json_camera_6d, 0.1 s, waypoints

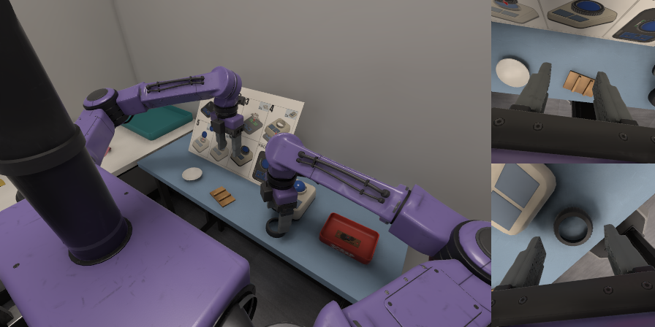R 86 139 618, 2 79 61, 25 59 -77, 76. L -54 -48 748, 2 79 61, 77 38 -51, 54. Base. Camera 1348, -2 -79 -61
{"right": {"position": [0.086, 0.139, 0.618], "rotation": [0.969, -0.165, 0.182, 0.245, 0.588, -0.771], "gripper": 0.076}, "left": {"position": [-0.054, -0.048, 0.748], "rotation": [0.637, -0.479, 0.604, 0.771, 0.377, -0.514], "gripper": 0.054}, "base": [0.000, 0.000, 0.000]}

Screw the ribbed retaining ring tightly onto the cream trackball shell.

{"right": {"position": [0.086, 0.149, 0.626], "rotation": [0.968, -0.169, 0.188, 0.252, 0.587, -0.770], "gripper": 0.076}, "left": {"position": [-0.054, -0.048, 0.748], "rotation": [0.638, -0.478, 0.604, 0.770, 0.378, -0.514], "gripper": 0.054}, "base": [0.001, 0.000, 0.000]}
